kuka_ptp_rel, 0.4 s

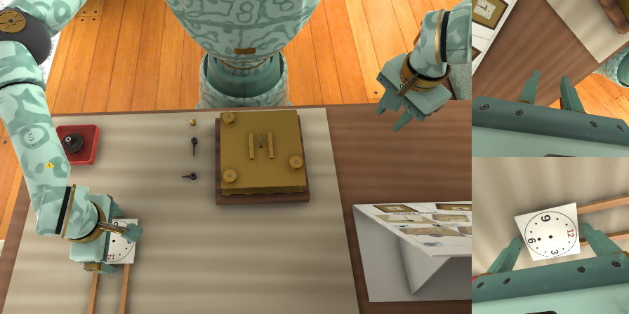R joints 109 29 -113 57 -102 89 -92, 666 -281 30, -1 -1 -100, 100 1 -1, 104. L joints 128 63 -110 122 -113 102 -35, 458 281 132, 1 -1 -100, -86 -51 0, 36. Torso joints 189. Base. Camera 818 -17 706, -44 -2 -90, 2 100 -3

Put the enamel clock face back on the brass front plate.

R: PTP_REL {A1 -0.06, A2 -0.11, A3 0.00, A4 -0.27, A5 0.05, A6 0.05, A7 -0.18}
R: GRIP(64.4)
